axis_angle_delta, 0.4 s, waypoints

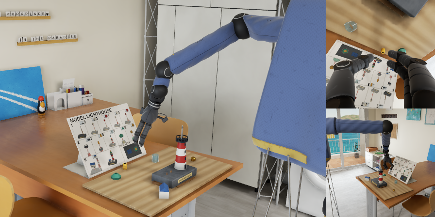R 876 -65 176, 29 13 -95, -48 88 -2, 36, tips 0 -30 177, 15 29 178, -15 29 178. Base. Camera -431 1226 834, 65 -71 -26, -73 -68 4

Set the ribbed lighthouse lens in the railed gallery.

position: 6.1 3.6 -9.1; rotation: -0.42 0.90 0.08 15.8; gripper: 3.7; thumb: 0.0 0.0 0.0; index: 0.0 0.0 0.0; middle: 0.0 0.0 0.0
base: 0.0 0.0 0.0
